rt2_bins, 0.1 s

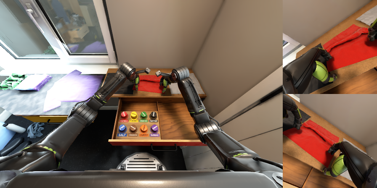R 569 -152 166, -5 13 -99, 100 -1 -5, 56, tips 15 11 124, 24 82 126, 6 82 125, -10 40 66, -22 39 59. L 595 30 163, -6 -12 -99, -100 1 6, 56, tips 15 -11 124, 23 -82 126, 6 -83 125, -10 -41 66, -22 -39 60. Base. Head 0 50. Camera 100 -1 654, 64 0 -77, 0 -100 0

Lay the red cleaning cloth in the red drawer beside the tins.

0 125 128 123 128 130 128 107 128 128 128 128 128 128 128 128 128 128 128 128 128 128 128 126 128 123 128 131 128 107 128 128 128 128 128 128 128 128 128 128 128 128 128 128 128 128 128 128 128 128
